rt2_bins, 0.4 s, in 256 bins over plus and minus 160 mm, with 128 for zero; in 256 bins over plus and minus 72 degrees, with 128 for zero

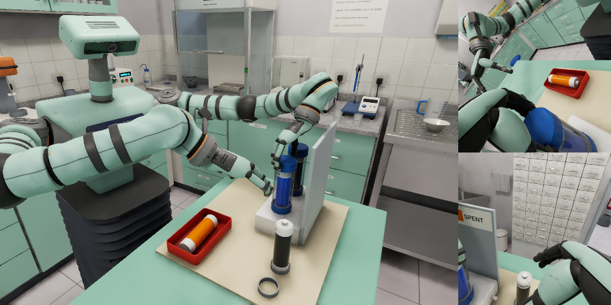R 607 25 238, -4 60 -80, 100 6 0, 79, tips 12 -7 104, 17 85 105, 3 85 105. L 593 202 212, 0 0 -100, 15 99 0, 51, tips 14 -7 105, 18 -71 105, 3 -71 105. Base. Camera 902 -378 536, -60 68 -42, 75 66 0

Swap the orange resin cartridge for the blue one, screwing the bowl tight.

0 128 128 128 128 128 128 5 128 128 128 128 128 128 128 128 128 128 128 128 128 128 143 72 128 140 129 128 119 129 128 121 129 128 128 128
